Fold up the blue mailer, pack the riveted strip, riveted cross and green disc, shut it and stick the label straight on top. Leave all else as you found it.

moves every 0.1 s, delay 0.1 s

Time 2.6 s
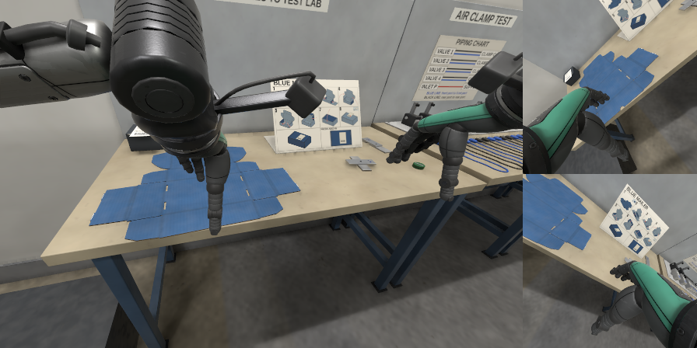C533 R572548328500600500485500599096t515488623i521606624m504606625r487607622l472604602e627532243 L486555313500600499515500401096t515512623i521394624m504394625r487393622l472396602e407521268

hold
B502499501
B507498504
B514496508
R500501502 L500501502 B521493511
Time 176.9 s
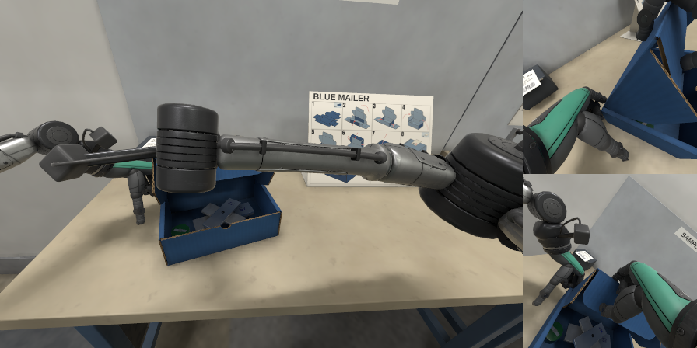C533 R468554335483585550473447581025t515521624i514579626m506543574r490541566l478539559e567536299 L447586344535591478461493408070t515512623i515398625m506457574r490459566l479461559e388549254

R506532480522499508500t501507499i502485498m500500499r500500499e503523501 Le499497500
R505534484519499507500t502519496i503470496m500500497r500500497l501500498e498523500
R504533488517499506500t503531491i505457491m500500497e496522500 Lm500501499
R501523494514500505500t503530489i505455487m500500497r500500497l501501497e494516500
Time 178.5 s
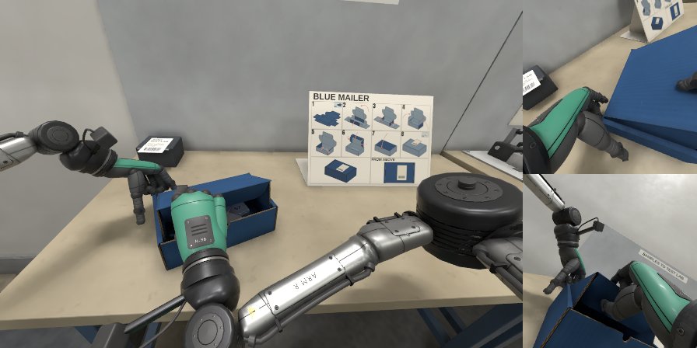C533 R470569326472548583485412545013t515529624i515569625m506544566r490542558l478541553e567548299 L447586344535591478460493408070t515512623i515398625m506457575r490459566l479461559e388548254

Rt501498501m500500504r500499503
Rl500500502 Lm500499500
Ri500499500m500500503r500500502l500500502
hold
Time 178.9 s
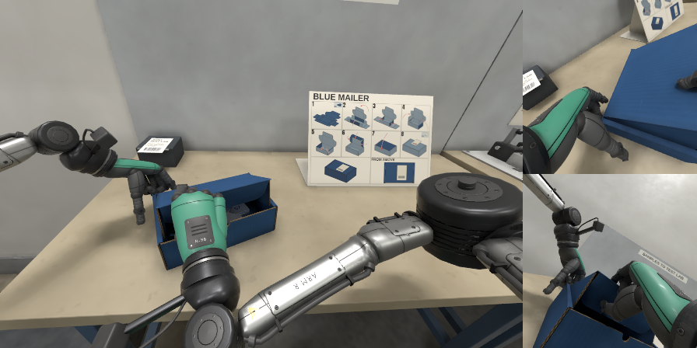C533 R470569326472548583485412545016t515526624i515571625m506543570r490540562l479540556e567548299 L447586344535591478460493408070t515512623i515398625m506456575r490459566l479461559e388548254

Rr500500501 Lm501500500
R502501502499496500500m500500502 L500501500500504500500
R507502503498488499500r500500501 L501501499500513500500
R509503503495487497500 L501500498500515500500m500501500
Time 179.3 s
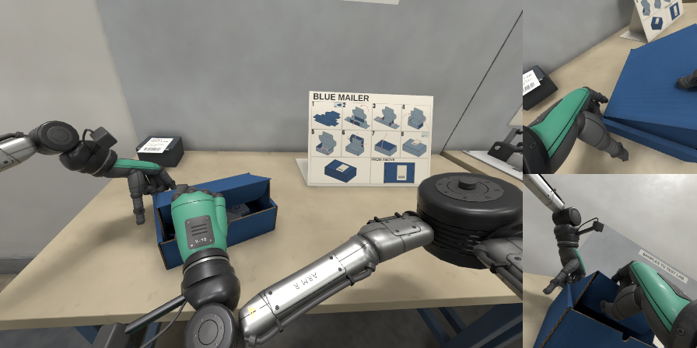C533 R471569325470548582484412545016t515526625i515571625m507543571r490540564l479540558e568548299 L447586344534591478459493409071t515512623i515398625m507456574r490459566l479461559e388548254

R508503501490492495500i500498500l500500501 L501500499500510500500
R504502498484498492500e512485497 L500500499500503500500
R503500497478500489500t499501499e507480498
R502499498474500486500
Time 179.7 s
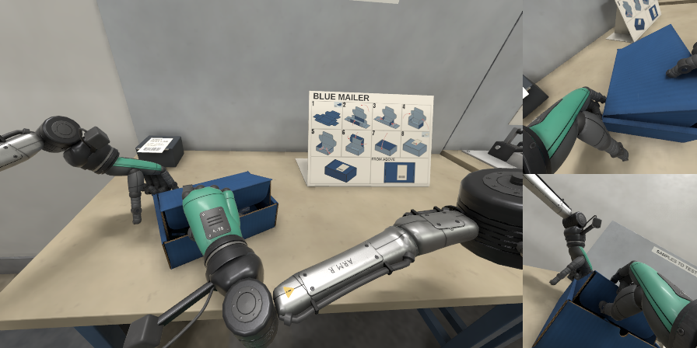C533 R473570325464560571473420554019t516524625i515573626m507543572r490541564l479540558e578544297 L447587343531591473446493416070t515512623i515398625m507456574r490459566l479461559e390549257

R502499499472500485500 L501500500m499501500
R502500499473501486500e497478499
R502504498476501487500
R501506499480500489500
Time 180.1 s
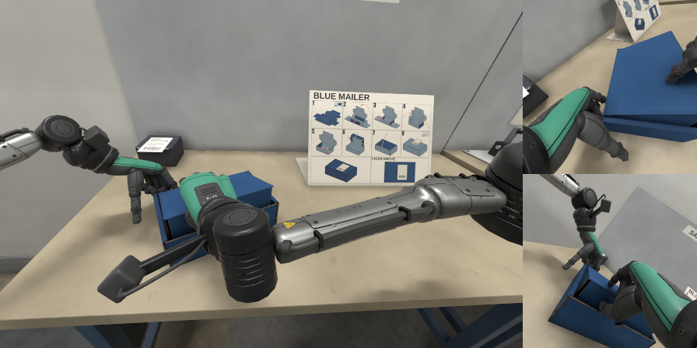C533 R474571323478587544461451578018t515525624i515573626m507543572r490541565l479540559e579535296 L447586343531591473446493416070t515512623i515398625m506457575r490459566l479461559e390549257

R501509499482500491500 L500500500m500499500
R501510500484500492500t500495500i500501499m500501502r500500502l500499501
R500510500486500492500
R500507500491500495500
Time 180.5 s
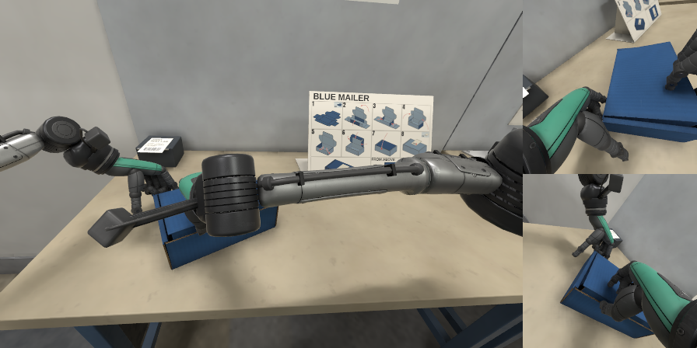C533 R475574322490597520456478587018t515525624i515573626m507543573r490541565l479539559e576532297 L447587343531591473447493416070t515512623i515398625m506457575r490459566l479461559e390549257

R500500500503500502500
Ri500498501
hold
Ri500499501
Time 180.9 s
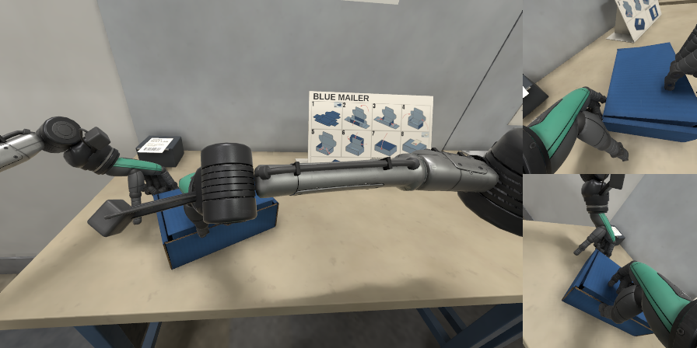C533 R475574322490598518456479587023t515521624i515574625m507544574r490541566l479539560e576532297 L447587343531591473447493416070t515512623i515398625m506456575r490459566l479461559e390549257

hold
R500501499498500499500
R501504497493500496500 L499499499
R501507495490501494500
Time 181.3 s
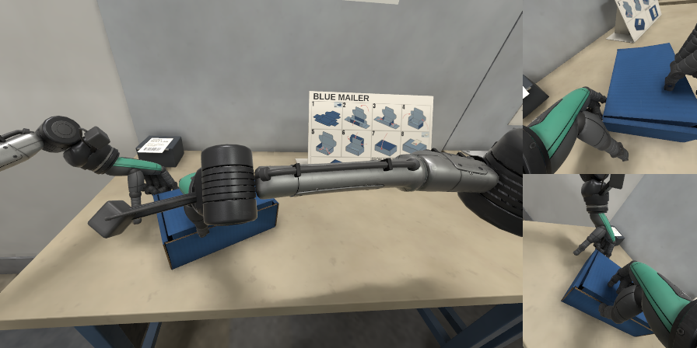C533 R475574322491598518456480588023t515521624i515574626m507544574r490541566l479539560e576532297 L447586343531591473447493416070t515512623i515398625m506456575r490459566l479461559e390549257

R501510496492501495500
R501512498495500497500i501495499
Ri502492499
R501509500i502491499 L495499500m501501499
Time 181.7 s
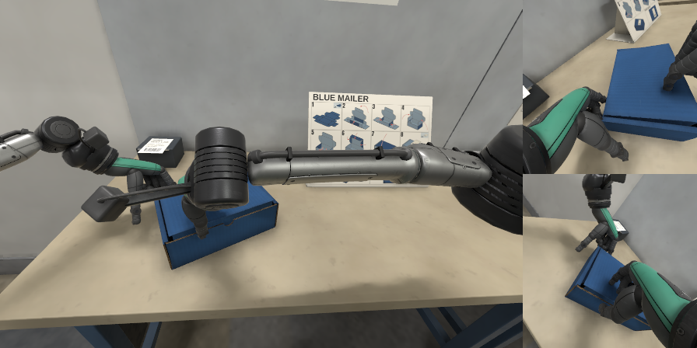C532 R475574321495599511456488589026t515521624i514579626m507544574r490541566l479539560e574532298 L447586343531591473447493416071t515512623i515398625m506456575r490459566l479461559e390549257

R502500500i502489499 L483494498
R507490502 L472485493
R520480506497500498500i502488499e518489493 L471474485
R534473510i501494500 L476464477
